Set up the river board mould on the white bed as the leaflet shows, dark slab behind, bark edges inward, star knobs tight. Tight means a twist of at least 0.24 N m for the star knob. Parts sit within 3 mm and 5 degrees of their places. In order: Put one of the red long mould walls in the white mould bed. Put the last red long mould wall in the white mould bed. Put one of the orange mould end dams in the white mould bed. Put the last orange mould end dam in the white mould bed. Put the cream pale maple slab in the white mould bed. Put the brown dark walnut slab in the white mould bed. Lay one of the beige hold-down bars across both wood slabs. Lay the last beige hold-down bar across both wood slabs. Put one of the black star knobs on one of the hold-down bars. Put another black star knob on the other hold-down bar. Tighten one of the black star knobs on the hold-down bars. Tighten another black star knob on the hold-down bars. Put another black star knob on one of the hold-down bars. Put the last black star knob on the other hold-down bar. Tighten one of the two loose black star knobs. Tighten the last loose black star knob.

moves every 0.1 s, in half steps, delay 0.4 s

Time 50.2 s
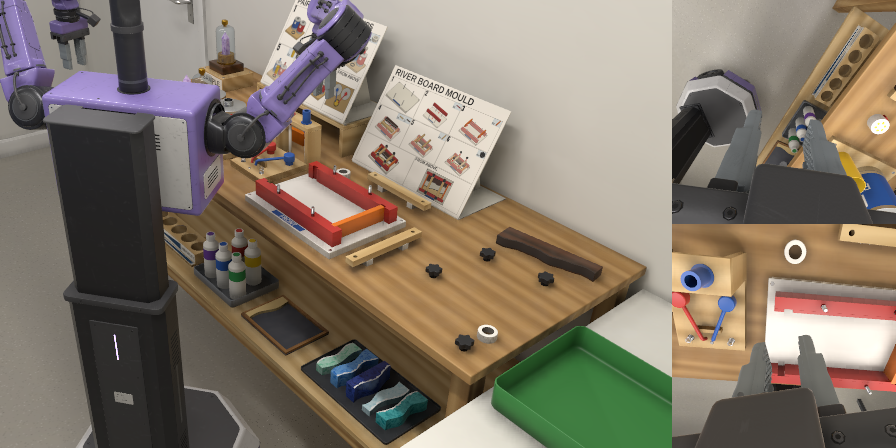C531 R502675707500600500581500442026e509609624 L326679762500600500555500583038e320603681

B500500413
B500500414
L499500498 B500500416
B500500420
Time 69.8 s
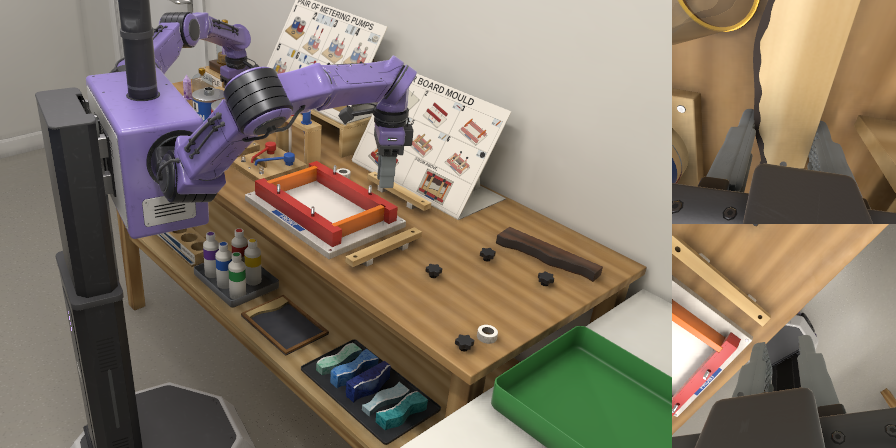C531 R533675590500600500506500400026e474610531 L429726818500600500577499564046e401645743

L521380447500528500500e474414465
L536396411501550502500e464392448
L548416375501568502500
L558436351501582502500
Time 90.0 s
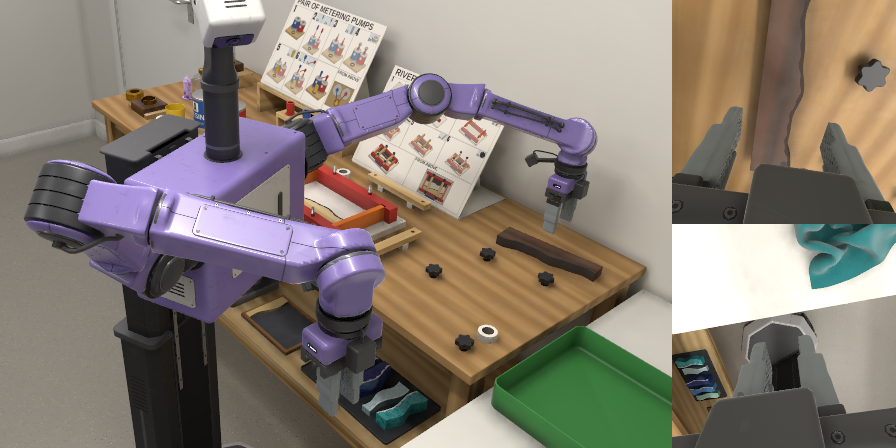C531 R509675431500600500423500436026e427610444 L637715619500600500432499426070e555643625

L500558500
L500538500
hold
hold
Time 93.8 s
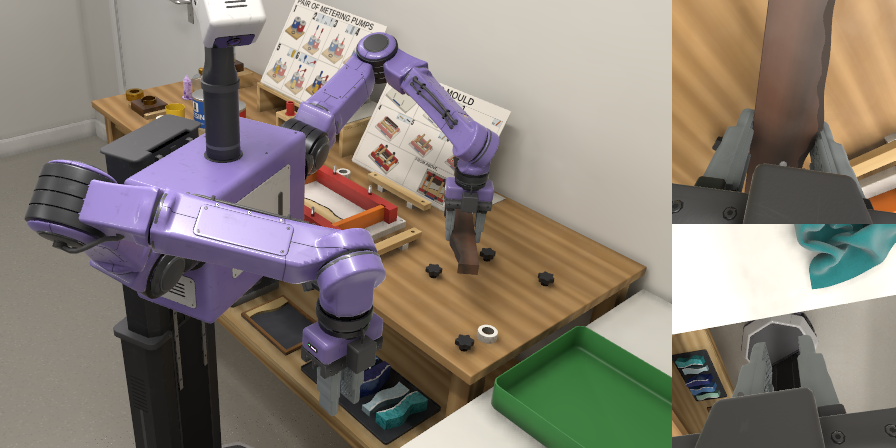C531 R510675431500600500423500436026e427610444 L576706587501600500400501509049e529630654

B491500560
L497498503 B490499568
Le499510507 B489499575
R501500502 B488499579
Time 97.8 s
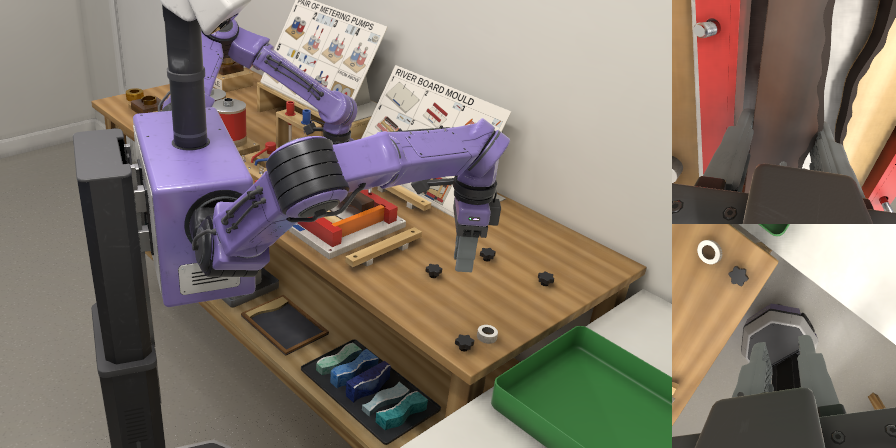C531 R563675517500600500493500400026e496610466 L508723670500600500423500436049e434631686

L500540500
L500542500
L500534500
L498526501
hold
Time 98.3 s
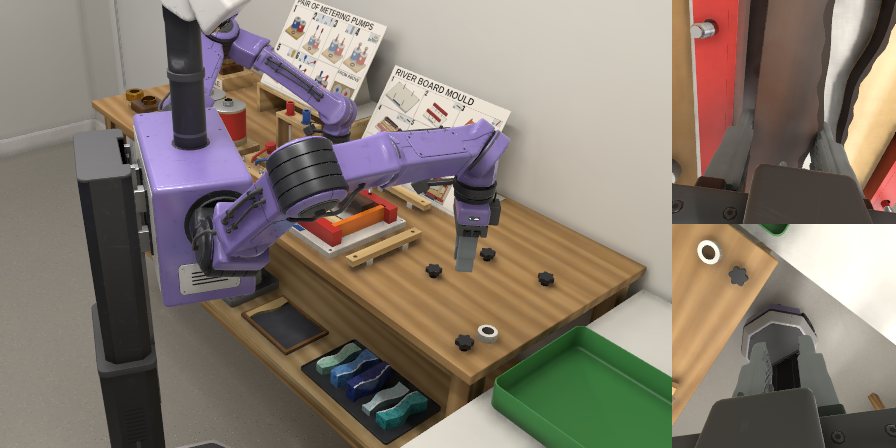C531 R563675517500600500493500400026e496610466 L508725670500600500423500436049e435631686

hold
hold
hold
L500502500500500500510
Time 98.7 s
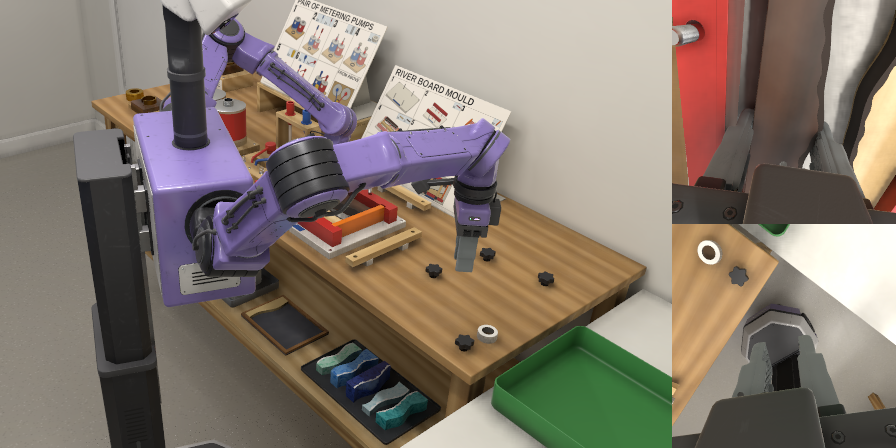C531 R563675517500600500493500400026e496610466 L508731670500600500423500436049e438633686

L500502500500500500505
hold
hold
L500488500
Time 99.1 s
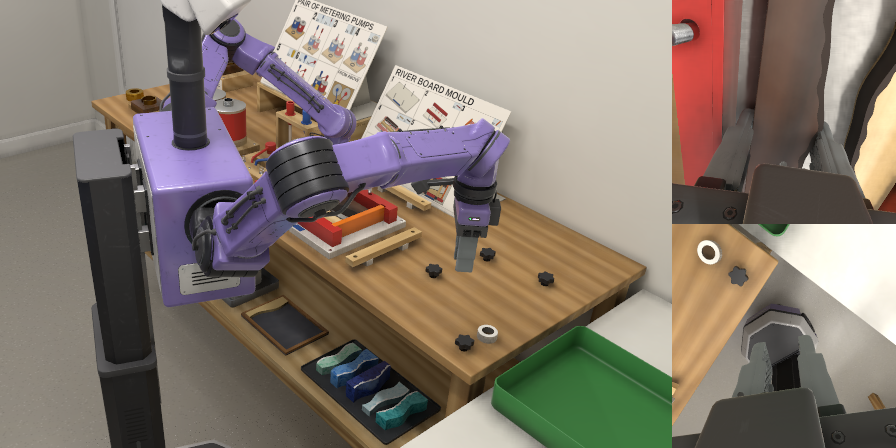C531 R563675517500600500493500400026e496610466 L508731670500600500423500436049e438633686

L499468498
L492456491
L478462479e468490501
L465476469
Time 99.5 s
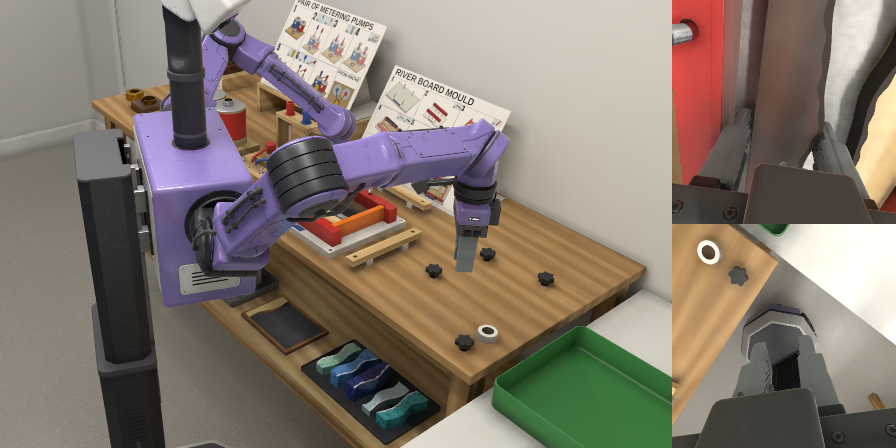C531 R563675517500600500493500400026e496610466 L508732670500600500423500436054e438633686

L454488463
L459496465
L470498476
hold
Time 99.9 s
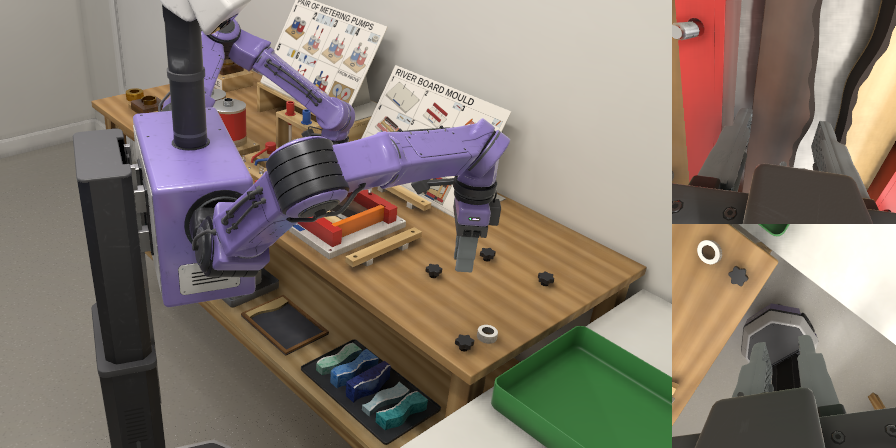C531 R563675517500600500493500400026e496610466 L506726668501600500423501436054e435631686

hold
hold
L500500500
hold
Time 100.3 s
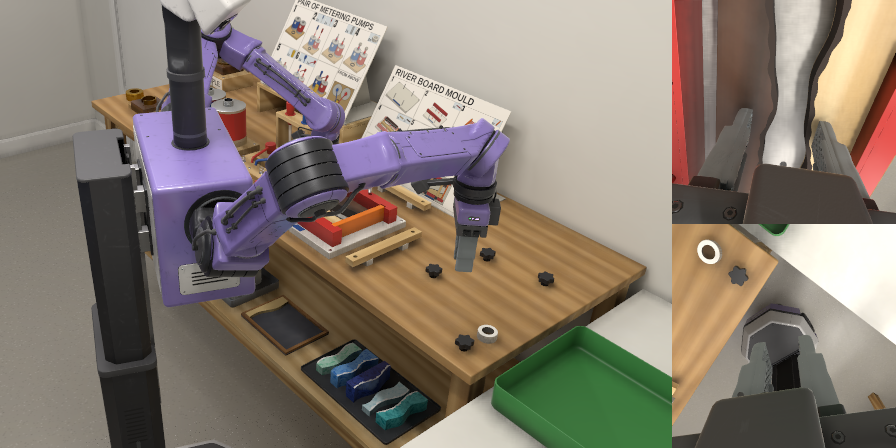C531 R563675517500600500493500400026e496610466 L501725663501600500423501436054e430631686

L500500500498500501460
L500500500500500500460
L500500500500500500466
hold
hold
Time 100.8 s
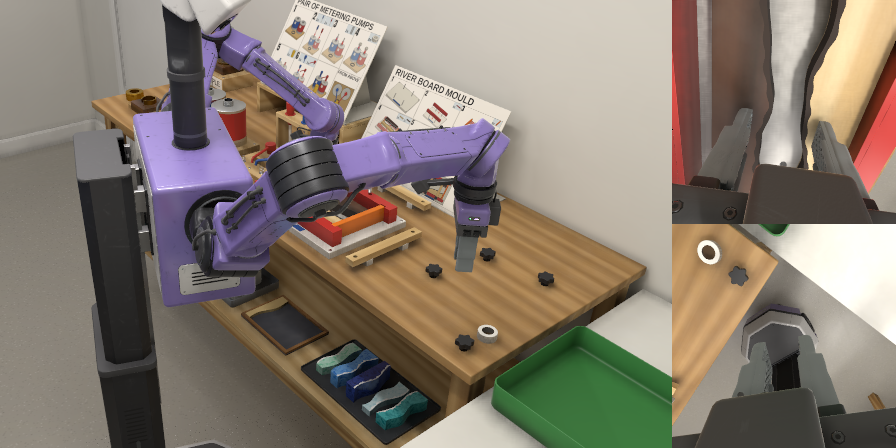C531 R563675517500600500493500400026e496610466 L500725663500600500423500436049e430631686

hold
L500506500
L500518500
L500530500
L501534502
L507528506
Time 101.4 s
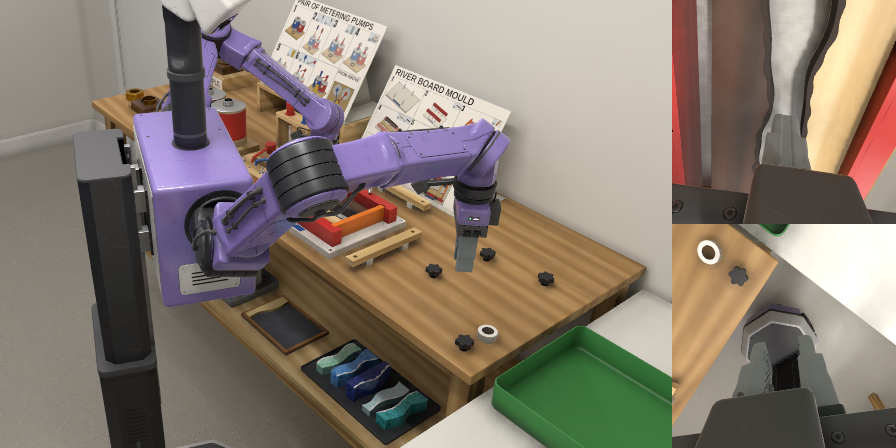C531 R563675517500600500493500400026e496610466 L500725663500600500423500436000e430631686

L514518513
L522508516
L524504520
L522502516e512508503
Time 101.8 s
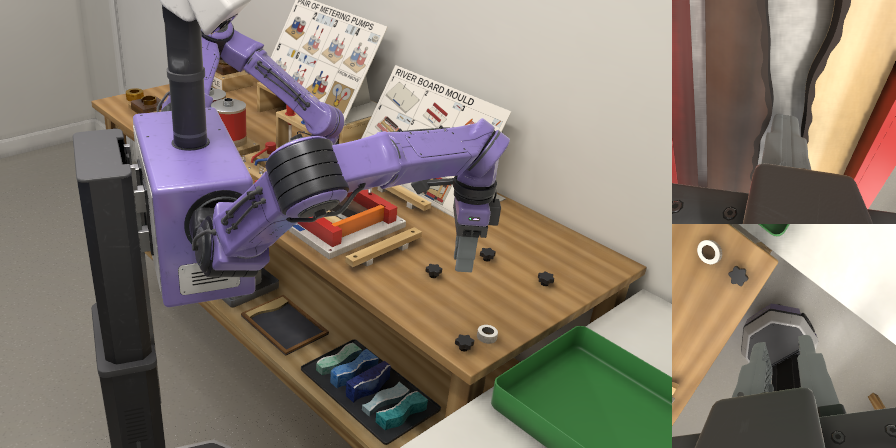C531 R563675517500600500493500400026e496610466 L500729663500600500423500436000e432631687

L514500512
L507496506
L498486501
L497464497
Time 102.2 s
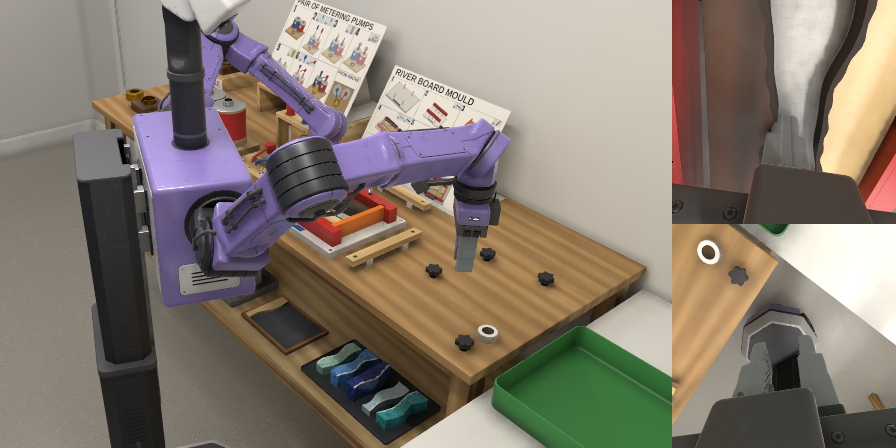C531 R563675517500600500493500400026e496610466 L503731665500600500423500436000e435632687

L497438497
L499418498
L499412498
L500428500e473482492
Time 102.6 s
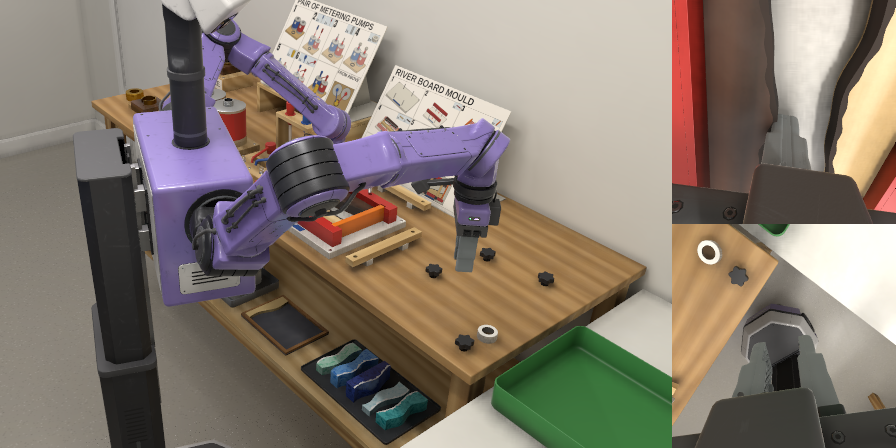C531 R563675517500600500493500400026e496610466 L504730667500600500423500436000e435633687

L500454500
hold
hold
hold
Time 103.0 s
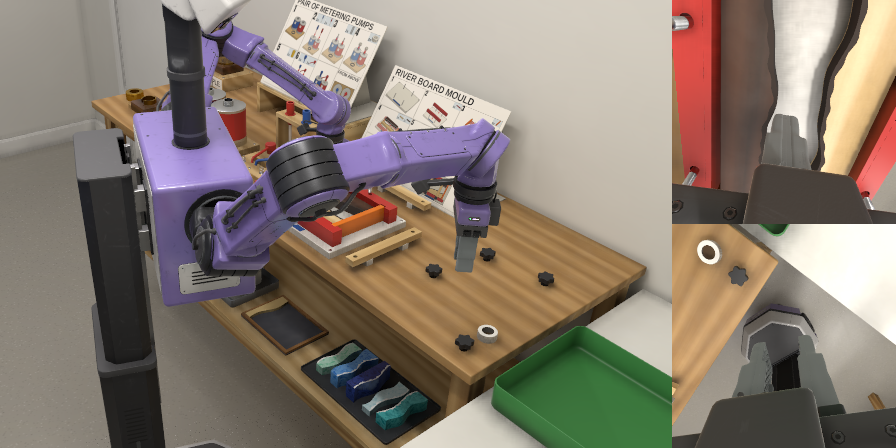C531 R563675517500600500493500400026e497610466 L504720666501600500423501436000e431629686

hold
L525500513500500500540
L555502526500500500540
L594504547500500500540
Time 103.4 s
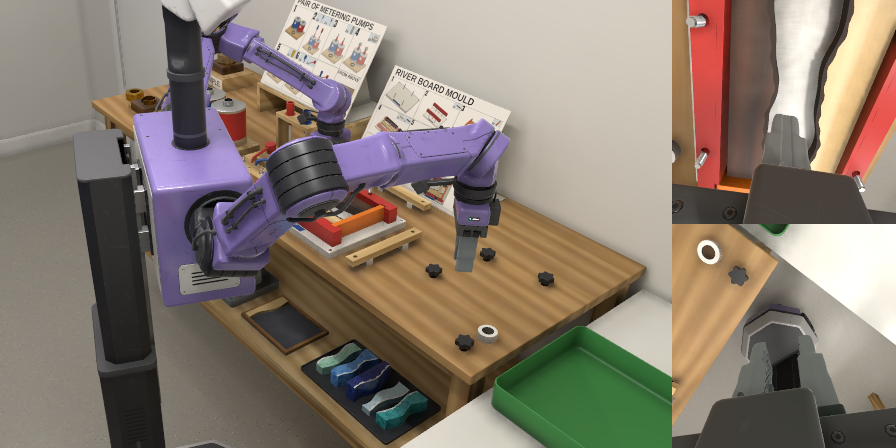C531 R563675517500600500493500400026e496610466 L504714666500600500423500436000e428628685

L624506560
L645506568e624520475
L653508571e633534469
L653508571e633548464
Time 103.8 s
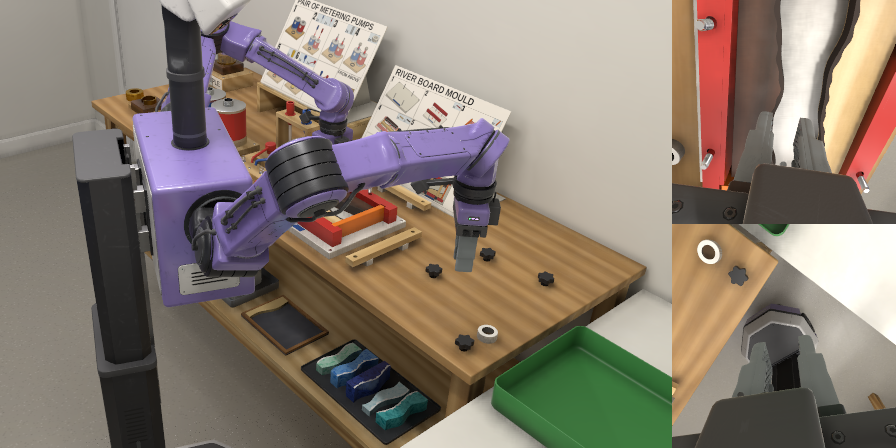C531 R562675517500600500493500400026e496610466 L507714668500600500423500436036e431628685

L647508569e631558456
L628506558e614562457
L602506545
L564504527
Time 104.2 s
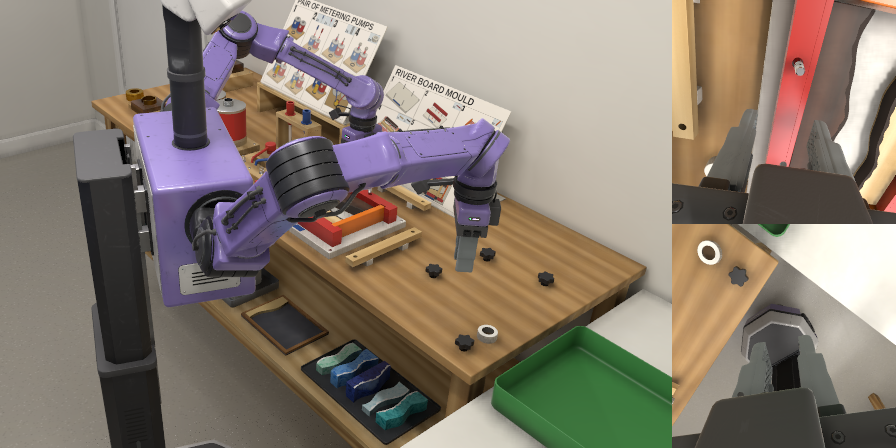C531 R563675517500600500493500400026e496610466 L526715677499600500423499436046e449629681

L534502514
hold
L503498503
hold
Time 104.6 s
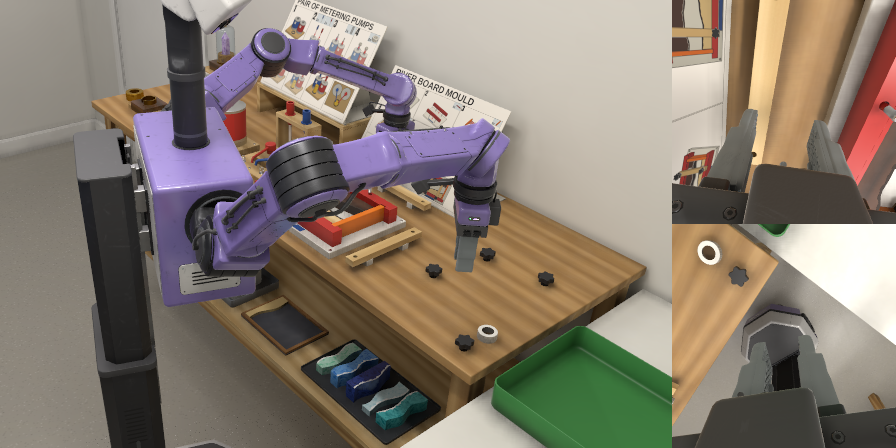C531 R563675517500600500493500400026e496610466 L547716687499600500423499436046e467638675

hold
hold
hold
L500524500
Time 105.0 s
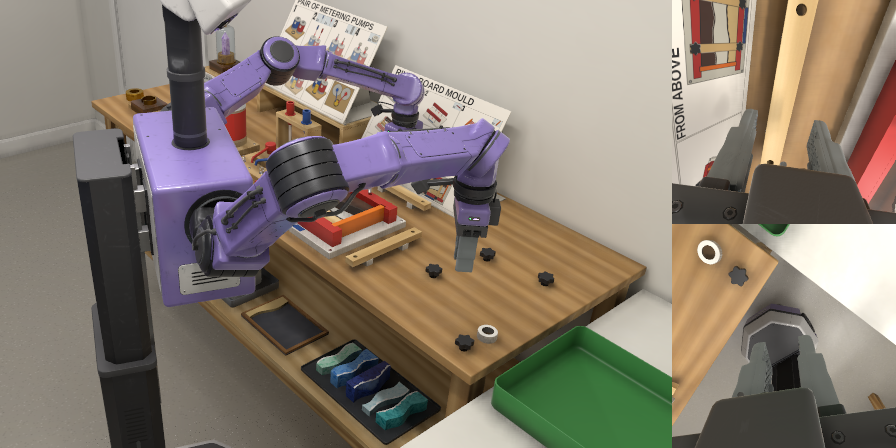C531 R563675517500600500493500400026e496610466 L551716689500600500423500436046e471641673

L501546502500502500500
L501560502
L501562502
L500562500
L500562500
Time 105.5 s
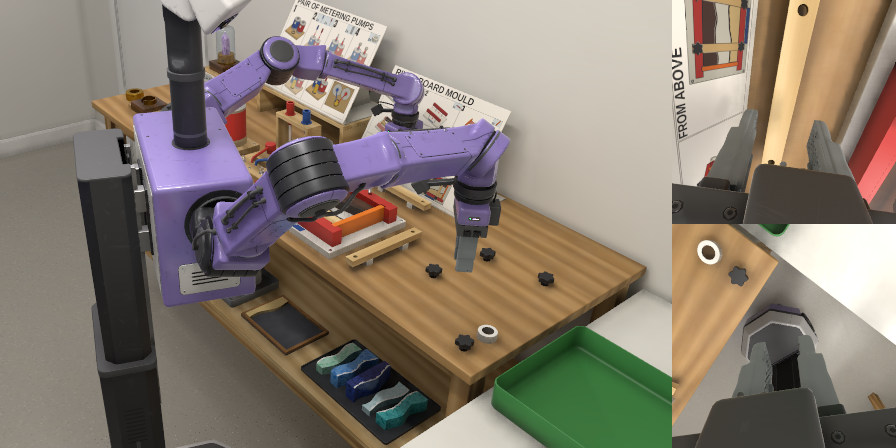C531 R563675517500600500493500400026e496610466 L551717689500600500423500436046e471641673

L500556500
L500548500
L500530500
hold
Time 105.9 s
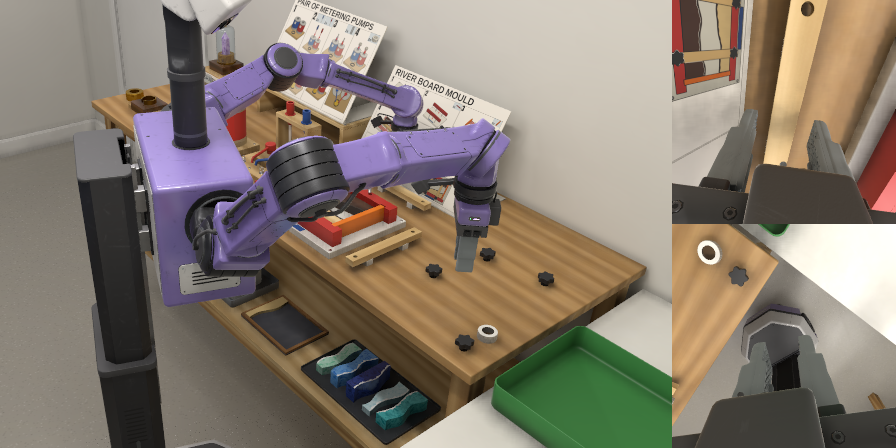C531 R563675517500600500493500400026e496610466 L551726689500600500423500436046e473645673

hold
hold
hold
hold
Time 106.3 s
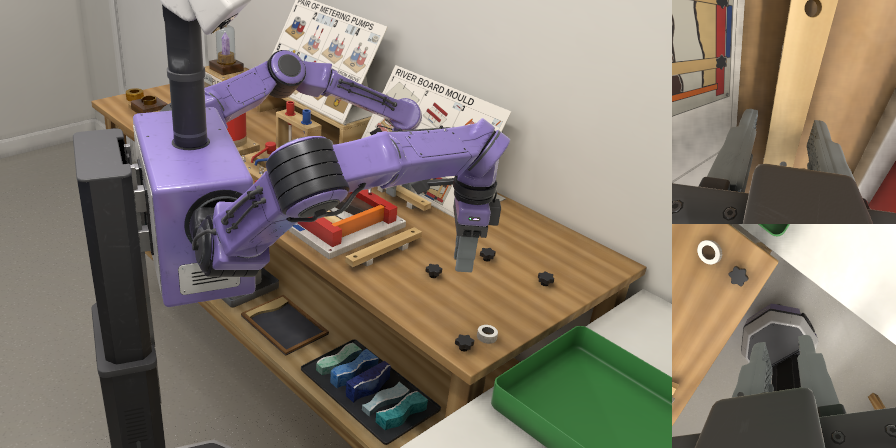C531 R563675517500600500493500400026e496610466 L551734689500600500423500436046e475649672

L500500500500500500460
L500500500500500500460
L500500500500500500460
L500500500500500500490
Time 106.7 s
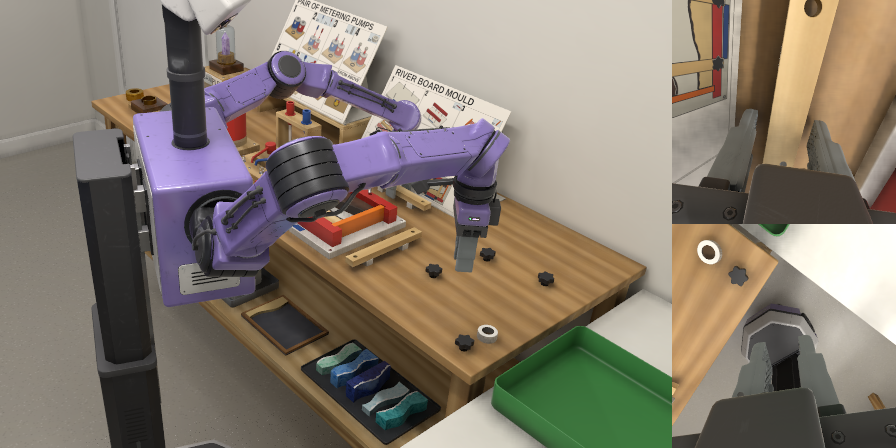C531 R563675517500600500493500400026e496610466 L551734689500600500423500436046e475649672

L497496499500500500490
L493474494500508500490
L484446487500518500500
L467416473500540500500e450444526
L448400459500562500500
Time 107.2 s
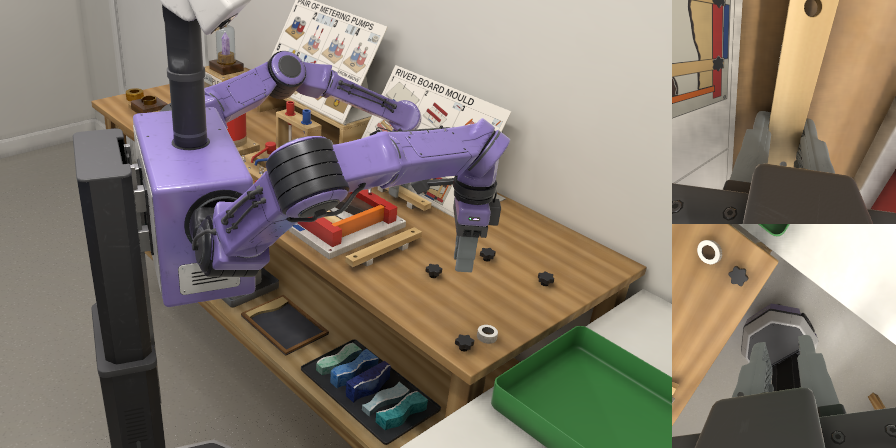C531 R563675517500600500493500400026e496610466 L551734689500600500423500436025e475649672

L434396448498578501500
L428400444499588503500
L426408440499594503500
L426416438499596503500
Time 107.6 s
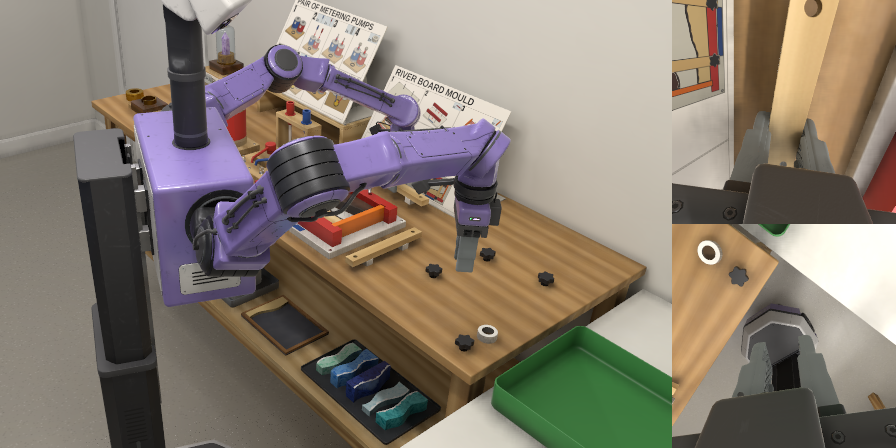C531 R563675517500600500493500400026e496610466 L549729688500600500418500443025e471644674

L424422439501598502500e419480530
L424428439501596502500
L424436439500596500500
L424446439498596501500
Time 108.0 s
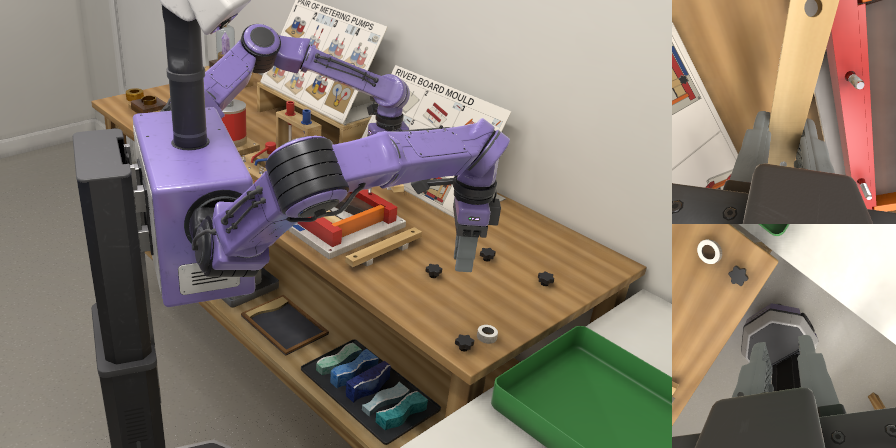C531 R563675517500600500493500400026e496610466 L539713680501600500402501481025e458635679

L426470440499594503500
L431494445499586503500
L447524458501566502500
L464544472500544500500
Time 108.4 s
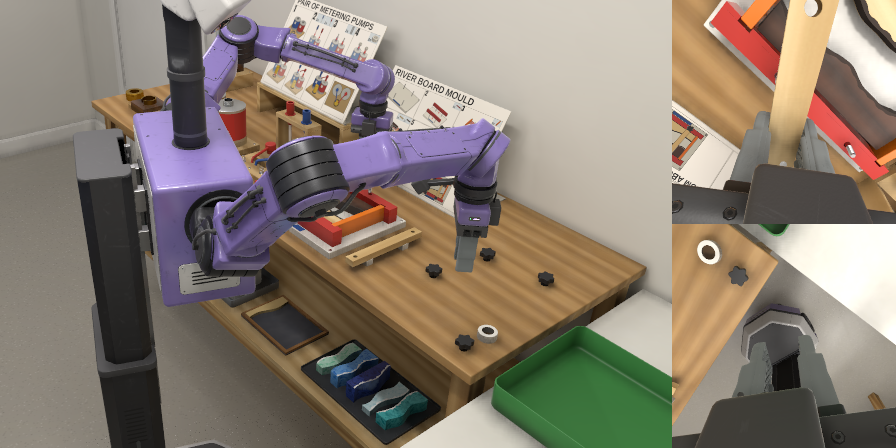C531 R563675517500600500493500400026e497610466 L528702671501600501405500531025e446632684

L480542485
L491528493498510501500e499518507
Le502512504
hold
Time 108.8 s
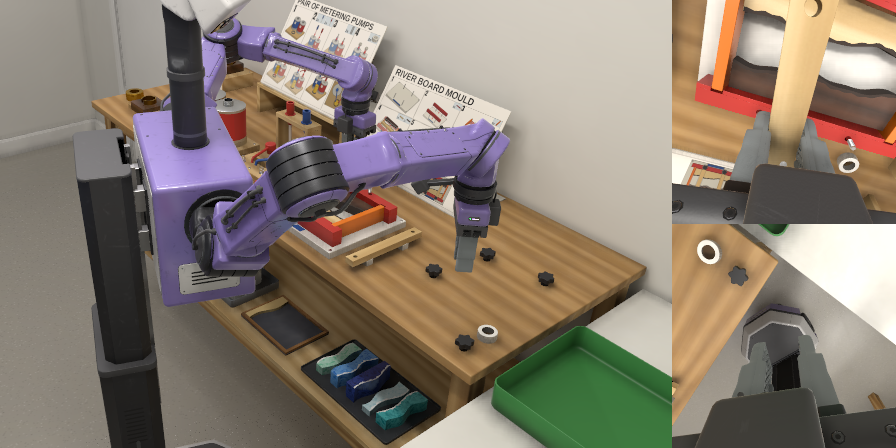C531 R563675517500600500493500400026e497610466 L517699662500600500428500570025e438634687

L500500500
hold
L499502498
L497512488
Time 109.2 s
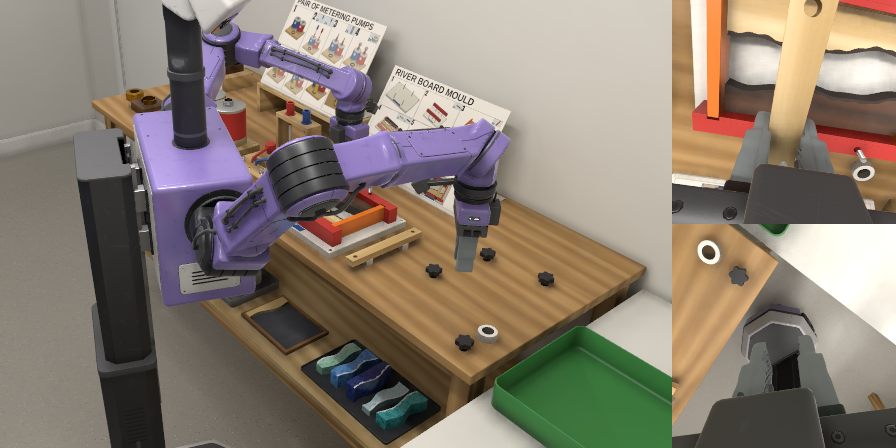C531 R563675517500600500493500400026e496610466 L515705660500600500436500577025e437636688

L493524475
L491534465
L492538460
L490538463
L493536468
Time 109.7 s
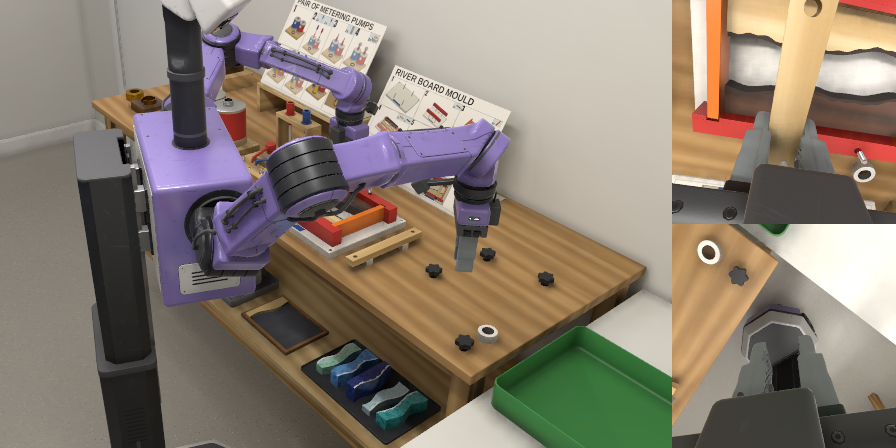C531 R563675517500600500493500400026e496610466 L515705660500600500436500577025e437637688

L494532476
L495528485
L498524490
L498524494
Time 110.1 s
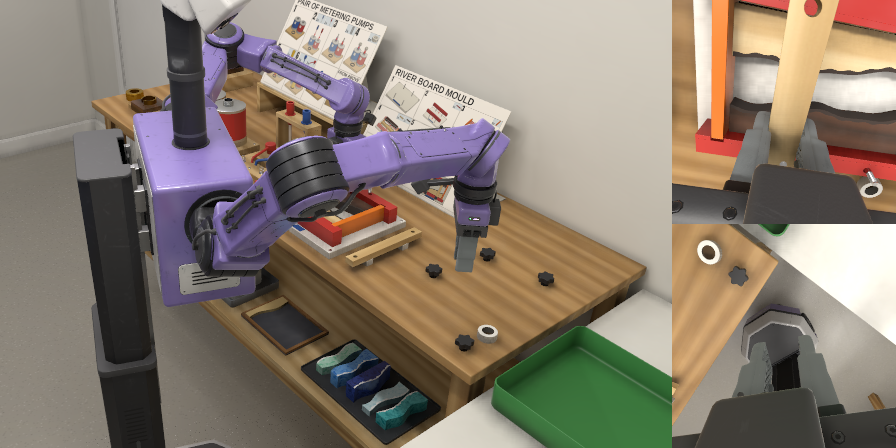C531 R563675517500600500493500400026e496610466 L514711655500600500436500577025e439637688

L499526498
L500528500
L500526500502500499500
L500524500
